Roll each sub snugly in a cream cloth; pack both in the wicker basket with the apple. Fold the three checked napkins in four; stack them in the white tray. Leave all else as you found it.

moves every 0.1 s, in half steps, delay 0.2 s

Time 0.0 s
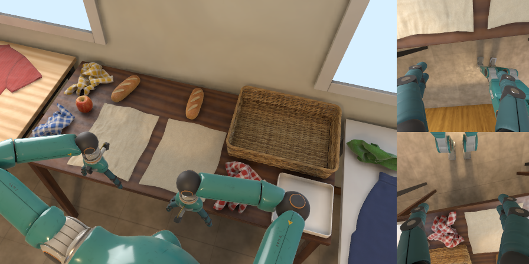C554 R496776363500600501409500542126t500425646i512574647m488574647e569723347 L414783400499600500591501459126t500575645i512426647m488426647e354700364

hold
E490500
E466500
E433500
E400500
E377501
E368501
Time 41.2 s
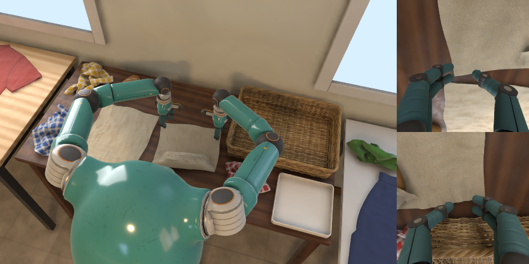C554 R526808473500600500526500596034t500474645i512526647m488525647e562738409 L466808487500600500473500404035t500526646i512475647m488475647e400738453

R493526516502486500500 L493528497502486500500
R499522504e493504504 L500522498
R502518500 L502518500
R500514500 L500514500
R500510500 L500508500
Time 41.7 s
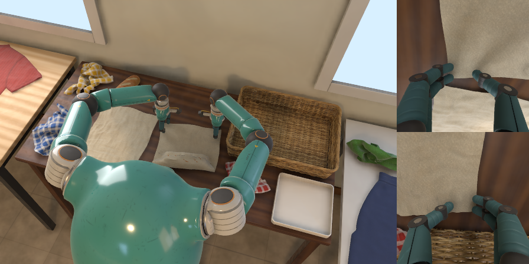C554 R524815479501600501512499599034t500474645i512526647m488525647e554741412 L464816486500600502488502401035t500526646i512475647m488475647e398742452

R500512500 L500508500
hold
hold
R500508500i500499500
R500506500
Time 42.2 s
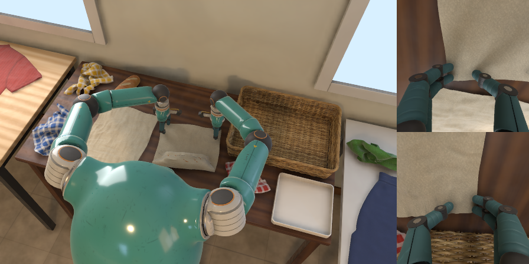C554 R524816479500600501512499599034t500474645i512525647m488525647e554741412 L464817486500600502488502401034t500526645i512475647m488475647e399743452

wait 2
R500506498t500504501i500495500m500495500 L500506498t500496501i500505500m500505500
R499506496 L499506496t500496500
R499506496t500504500i500495500m500495500 L499506496t500496500i500505500m500505500
R501506496t500505500i500495500m500495500 L499506496t500495500i500506500m500505500
R501506496t500505500i500495500m500495500 L499506496i500505500m500505500
R501506496i500495500m500495500 L497506496t500496500i500505500m500505500
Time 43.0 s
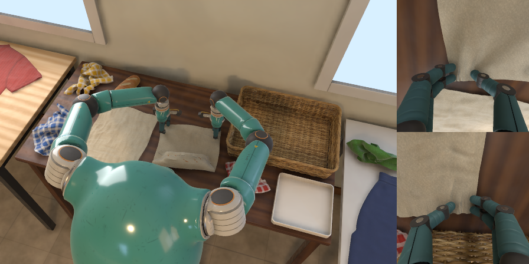C554 R524816478500600501512499599026t500477645i512520647m488520647e555741412 L464817485500600502488502401026t500522645i512479647m488480647e399743452

R501506496t500504500i500495500m500495500 L497506496t500496500i500505500m500505500
R499506494t500504500i500495500m500495500 L497506496t500496500i500505500m500505500
R499506494t500504500i500495500m500495500 L499506496t500496500i500505500m500505500
R501506494t500504500i500495500m500495500 L499506496t500496501i500505500m500505500
R501506494t500504501i500495500m500495500 L497506495t500496501i500505500m500505500
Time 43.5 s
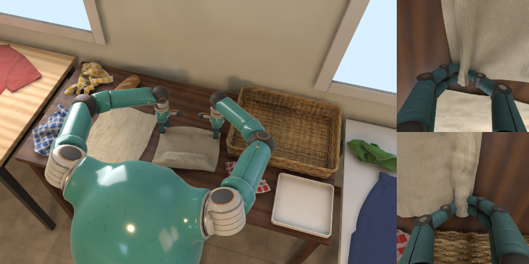C554 R524816477501600502512498599012t500484645i512513647m488513647e556741411 L464817484501600502488502401013t500516645i512487647m488487647e398743452

Rt500504501i500495500m500495500 Lt500496500i500505500m500505500
R501506496t500504500i500495500m500495500 L498506498t500496500i500505500m500505500
Ri500495500m500494500 Lt500496500i500505500m500505500
Rt500500499i500495500m500493499 Lt500496500i500505500m500505500
Ri500494500m500498499 Lt500496500i500505500m500505500
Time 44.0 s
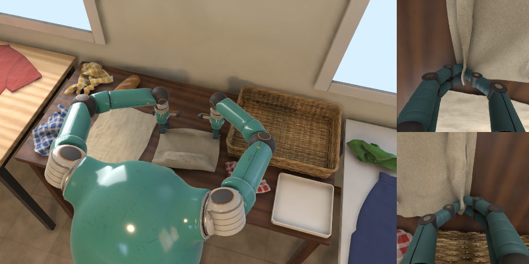C554 R524816476501600502512498599003t500488646i512508647m488509647e557741411 L464817483501600502488502401001t500511645i512493647m488493647e397743452

Rt500503499i500498499m500497498 Lt500499499i500502499m500501499
Rt500507498i500497498m500496498 Lt500495498i500505498m500504498
Rt500509497i500497498m500494498 Lt500491497i500507497m500507497
Rm500494498 Lt500491497
R502506500
hold
R502502498 L498502498
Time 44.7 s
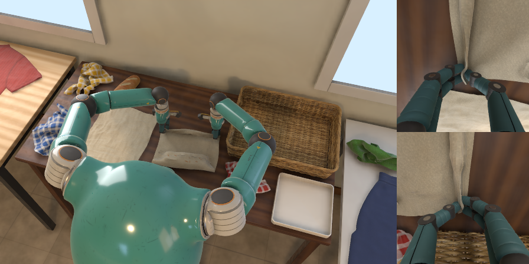C554 R524816476500600502512498599000t500489645i512503646m488506646e557741411 L464817483501600502488502401000t500510646i512495647m488495647e397743452

R501494494500500500500 L499494496
R500482488 L498478492
R498468482502500500500 L499462486502500500500
R495460476504500499500 L498456480504500499500
R494460473504500499500 L497458476504500499500
R494462471 L494458473504500501500
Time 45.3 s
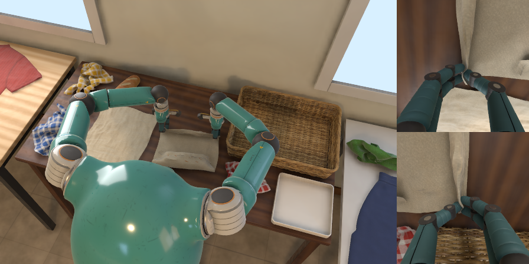C554 R523812474501600503512497599000t500490645i512503646m488504646e560739409 L464812481501600503488503401000t500509646i512495647m488495647e395741452

R496462468502500502500 L496460468
R497462464504500501500e531476483 L495462464502500500500
R496464462504500499500 L494466462504500499500
R496468460504500499500 L494470460504500499500
R496476460504500499500 L494476458504500499500
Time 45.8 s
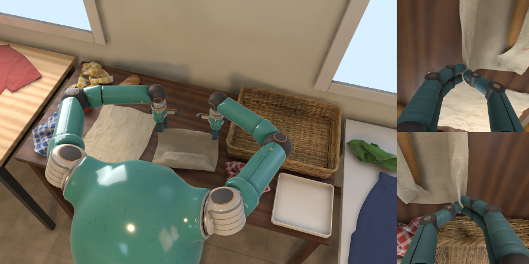C554 R522802467501600506512494599000t500490645i512503646m488504646e569734405 L463802475501600506488506401000t500509646i512496647m488495647e390735453

R496480458504500499500 L494480458504500499500
R495482454504500501500 L493482455506500501500
R494484450506500501500 L492484451506500501500
R494486450506500499500 L494486448506500499500
R494490448506500499500 L492490451506500499500
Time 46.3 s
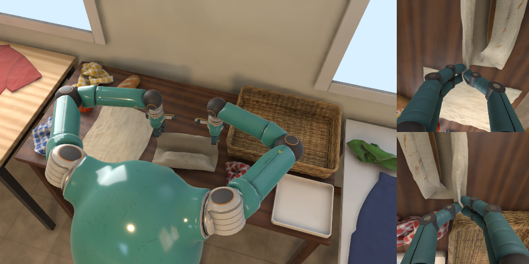C554 R521795456502599511512489599000t500490645i512503646m488504646e576730399 L461795464502599511488511401000t500509646i512496647m488495647e386733452

R494494448506500499500 L492494451506500499500
R494500448506500501500e518494480 L494500448506500501500
R494504450508500500500 L494506448508500500500
R494510450508500498500 L494510448508500498500
R494514448508500498500 L492514451508500498500
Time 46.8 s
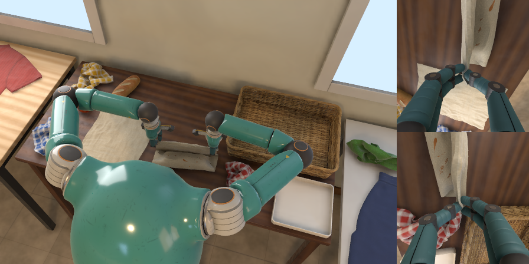C554 R519792441502598519512481598000t500490645i512503646m488504646e582729393 L459792449502598519488519403000t500509646i512496647m488495647e385733452

R494518450508500500500 L492520453508500498500
R495522454508500500500 L495522454510500500500
R495526456508500498500 L495526456508500500500
R496532458508500498500 L496534458508500498500
R494538462508500498500 L494538462508500498500
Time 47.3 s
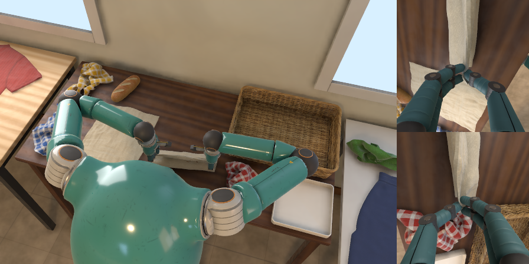C554 R517796429503596527512473596000t500490645i512503646m488504646e586733388 L458796436504596527488527405000t500509646i512496647m488495647e388739452

R496542470508500498500 L494542471508500500500
R496546482506500501500 L498544482506500499500
R498548492 L499548494
R500544502e495520495 L500544502
R501536506 L499536506
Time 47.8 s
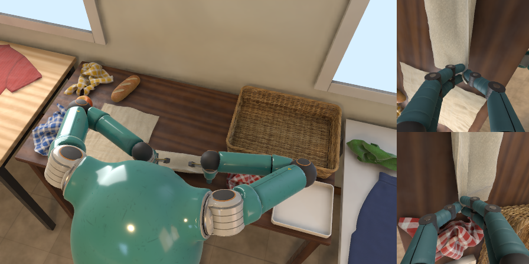C554 R516805420504594533511466593000t500490645i512503646m488504646e586742384 L457805428504594534488534407000t500509646i512496647m488495647e393749449

R501524506 L499524506
hold
L500504500
hold
L500500500
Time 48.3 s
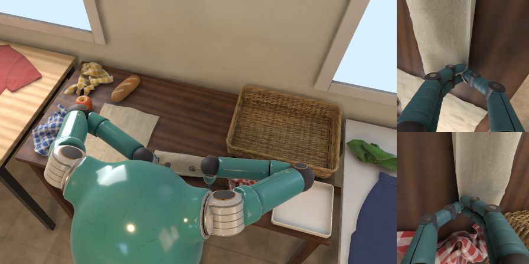C554 R516814421504594534512466593000t500490645i512503646m488504646e585746383 L457814428505594534489534407000t500509646i512496647m488495647e391752447

hold
R500504502 L500502502
R500506502 L500506502
R500508502 L500508502
R500508500 L500508500
R500508500 L500508500
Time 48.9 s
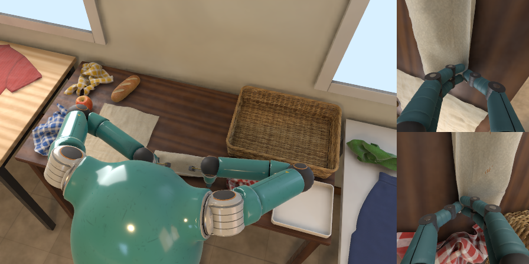C554 R516815421504594534512466593000t500490645i512503646m488504646e585746383 L457815429505594534489534407000t500509646i512496647m488495647e391752447

R500508502 L500508502
R500506502
hold
hold
Ri500497498 Lt500493497m500506497
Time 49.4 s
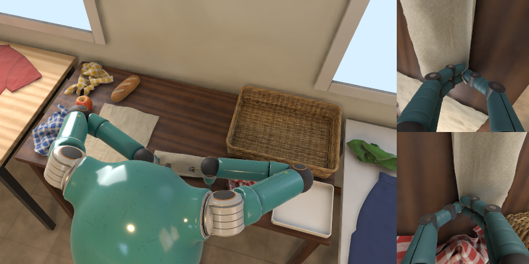C554 R516816422504594534512466593000t500491644i512503646m488504646e585747382 L457817429505594534489534407000t500509646i512496647m488495647e391753447

Rt500500499i500503499m500502499 Lt500499498i500499498m500500498
Rt500493500i500511500m500511500 Lt500507499i500490499m500491499
Rt500489502i500515501m500515501 Lt500511500i500486500m500486500
Rt500488502i500513501 Lt500511501i500486501
Rt500487503 Lt500510501
Rt500487503m500503500 Lt500509501i500496500
Rt500487503 Lt500509502
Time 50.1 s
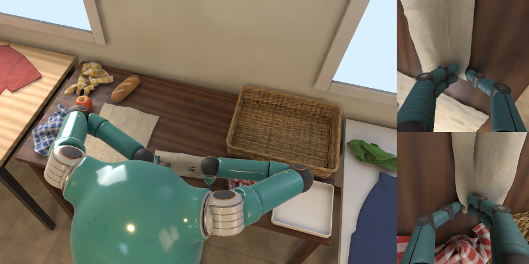C554 R516816422504594534512466593013t500487643i512517647m488517647e585747382 L457816429505594534489534407016t500515644i512483647m488483647e391753447

Rt500487503
Rt500486504 Lt500508503
R501506496t500486504 Lt500509503
Rt500486504
Rt500485504 L500504498t500509503
R501506494t500478504i500506500m500506500 L499504496t500516503i500494500m500494500
R502504491t500473503i500509500m500509500 L497502495t500521502i500491500m500491500
R504500489496500499500t500471503 L494496493498500500500t500523502
R506492489494500499500t500473502 L492488491496500501500t500522502
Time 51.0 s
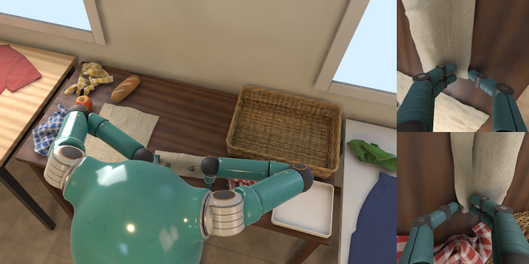C554 R516816422504594534512465593021t500482644i512520647m488520647e585747383 L457816429505594534489535407022t500519644i512480647m488480647e391753447

R506482491492500502500t500476502 L493478493492500502500t500517501
R505468495490500502500 L496464499488500502500
R503450504486500501500t500500501 L499450504484500503500t500494500
R502436510478500500500t500515500 L500438510478500504500t500488500
R505430513474502503500t500518499e499436525 L499430515474500503500t500487500
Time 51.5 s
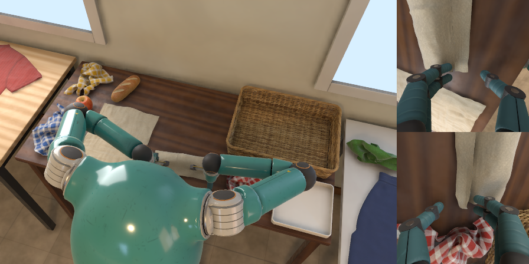C554 R518811420503596529512471595058t500452647i512528647m488528647e586743383 L456811428504596529488529405054t500543646i512472647m488472647e389749448

R508434511476508505500t500514499 L490434520478500502500t500492499
R517442505480514504500t500507499 L473442530482498502500
R530450498482516504500 L451450542482498502500
R540456496486516503500 L437454550484498503500
R536468495488514502500 L438468545488498502500
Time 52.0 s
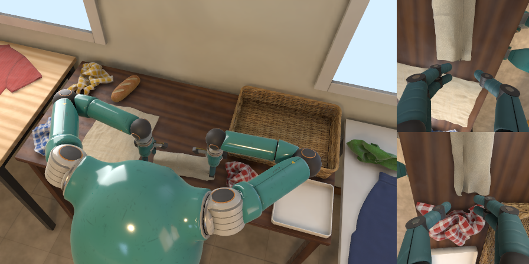C554 R519796422501599511516489598042t500469646i512528647m488528647e587729387 L454796431502599512488512401041t500530646i512472647m488472647e382734451

R527480494492510500500 L454480534492498502500
R514490497496504499500 L475492519496500501500
hold
hold
hold
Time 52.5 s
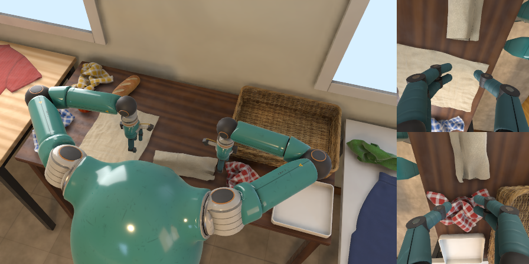C554 R527786420500600500528500596040t500470646i512528647m488528647e591722382 L440786442500600500489500401041t500529645i512472647m488472647e365724445

hold
B500503500
B500506500
B500510500
B500514500
B499518500
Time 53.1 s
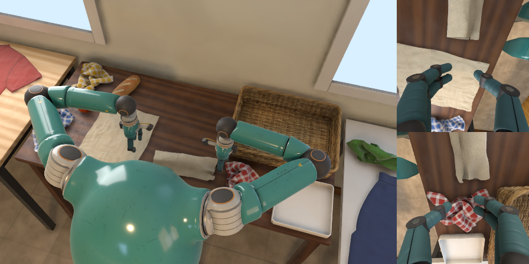C554 R526786421500600500527500596040t500470646i512528647m488528647e590722382 L439786442500600500489500401041t500529645i512472647m488472647e364724445

B499522500
R500500500 B499525500
B500528500
B500530501
L500500500 B499532501
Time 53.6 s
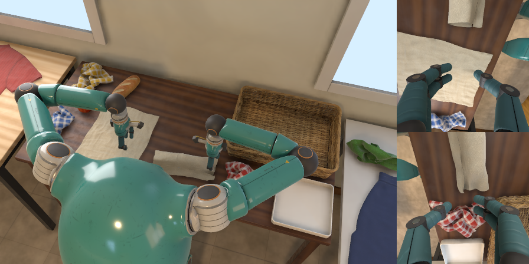C554 R516786423500600500527500596040t500470646i512528647m488528647e580722385 L429786444500600500489500401041t500529645i512472647m488472647e355724448

B499534500
B499537500
B499538500
B499539500
B499539500
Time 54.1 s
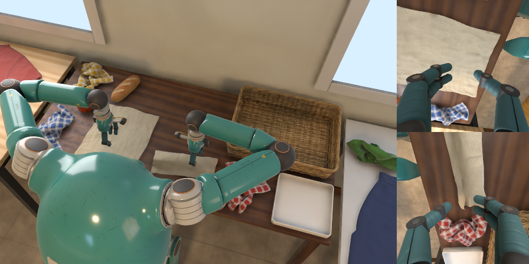C554 R499786428500600500527500596040t500470646i512528647m488528647e563722389 L412786449500600500489500401041t500529645i512472647m488472647e337724452

B499539500
B499538501
B499538501
B499537500
B499535500
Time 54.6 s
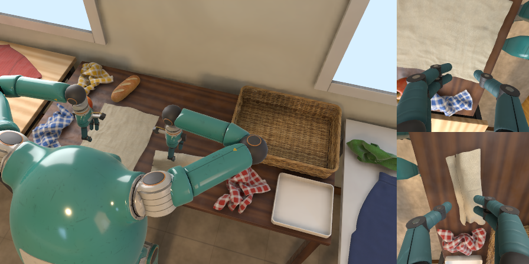C554 R479786433500600500527500596040t500470646i512528647m488528647e543722395 L391786454500600500490500401041t500529645i512472647m488472647e317724458

B500533500
B500531500
B499528500
B499525500
B499522500
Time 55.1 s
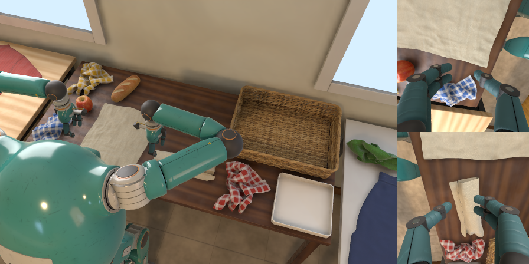C554 R461786438500600500527500596040t500470646i512528647m488528647e525722400 L373786459500600500490500401041t500529645i512472647m488472647e299724462

B500519500
B500516501
B500512500
B500507500
B500503500
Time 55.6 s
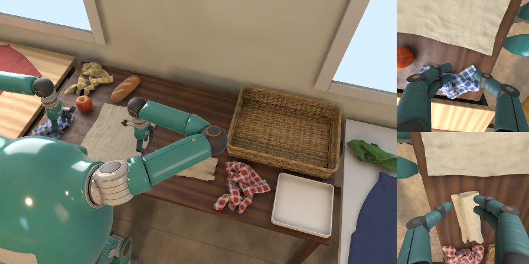C554 R450786441501600500527500596040t500470646i512528647m488528647e514722403 L363786462500600500490500401041t500529645i512472647m488472647e288724465

hold
hold
hold
hold
L507496515502494498500t500506500i500494500m500494500
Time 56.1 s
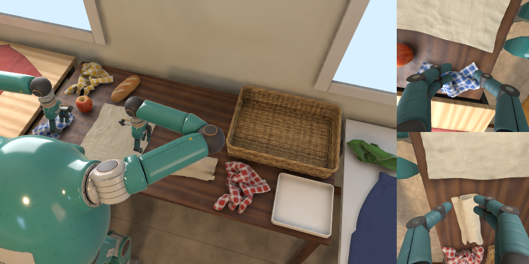C554 R448786442500600500527500596040t500470646i512528647m488528647e512722403 L360786463500600500490500401041t500529645i512472647m488472647e286724466

L516492531503486495500t500514500i500486500m500486500
L526490548505480493500t500522500i500478500m500478500
L532488561508474490500t500521500i500479500m500479500
L536490566508470490500m500485499
L536492568508470490500
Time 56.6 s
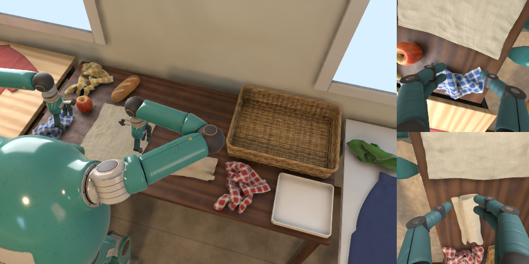C554 R448786442500600500527500596040t500470646i512528647m488528647e512722403 L364784470504600503501503400071t500545646i512457647m488457647e287724466

L538494568508470490500
L540494568510470490500
L541496565510472490500
L541498565508472490500
L541500565508470490500
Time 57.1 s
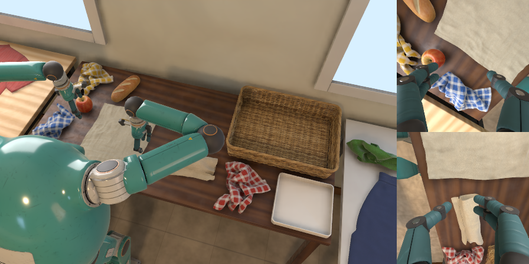C554 R448786442500600500527500596040t500470646i512528647m488528647e512722403 L375782489511599513529510405092t500555646i512447647m488446646e294726470

L541500565510470488500
L543504565507472486500
L543508565507472484500
L545512564507472484500
L547518564507474484500
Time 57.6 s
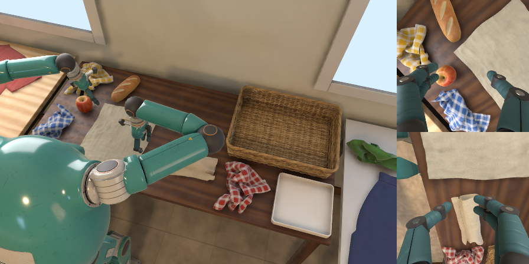C554 R448786442500600500527500596040t500470646i512528647m488528647e512722403 L386783507516596523555511417092t500555646i512447647m488446646e304729473

L549524564507474484500
L549528564505474483500
L551532561505472483500
L548534560507474484500
L542530549506478487500
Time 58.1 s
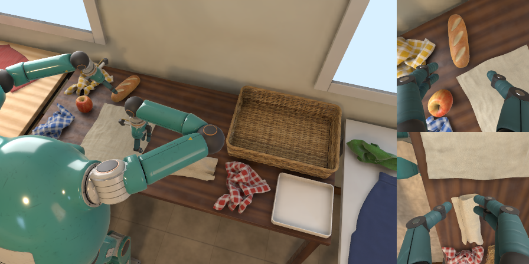C554 R448786442500600500527500596040t500470646i512528647m488528647e512722403 L399788525523592532575505434092t500555646i512447647m488446646e316735475

L529520535504484491500
L516510519503492495500
hold
hold
hold
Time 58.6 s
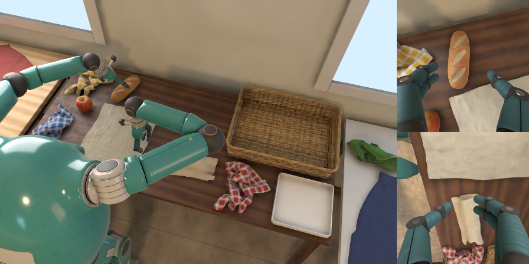C554 R448786442500600500527500596040t500470646i512528647m488528647e512722403 L407794535525588539584500446092t500555646i512447647m488446646e328739474

L501510506
L503520514
L506532521500498500500
L507538527
L508544529
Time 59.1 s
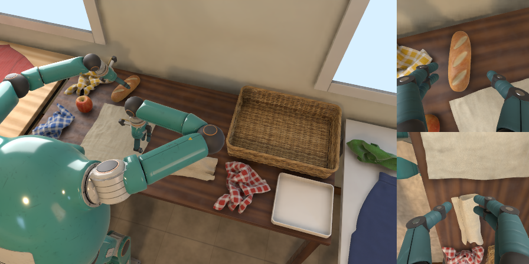C554 R448786442500600500527500596040t500470646i512528647m488528647e512722403 L408797536525588539584500446092t500555646i512447647m488446646e329740474

L509546527502498500500
L511548522
L512546520
L511538514500500500500
L508526509
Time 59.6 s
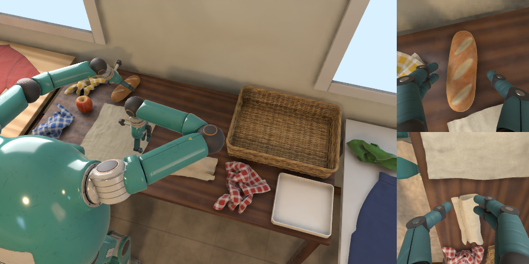C554 R448786442500600500527500596040t500470646i512528647m488528647e512722403 L410808543525588540585500447092t500555646i512447647m488446646e339744472

L505514505
hold
hold
hold
L498500500t500494500i500504500m500505500
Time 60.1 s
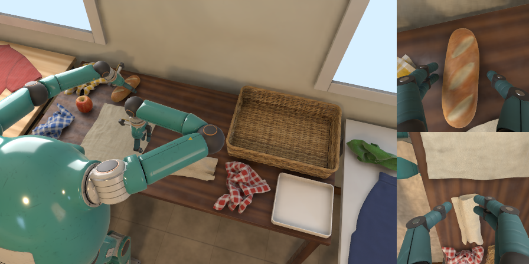C554 R448786442500600500527500596040t500470646i512528647m488528647e512722403 L412814545525588540585500447092t500555646i512447647m488446646e346746470

Lt500493500
Li500505500m500505500
Lt500498500i500505500m500505500
Li500505500m500505500
Lt500499500i500505500m500505500
Lt500498500i500505500m500505500
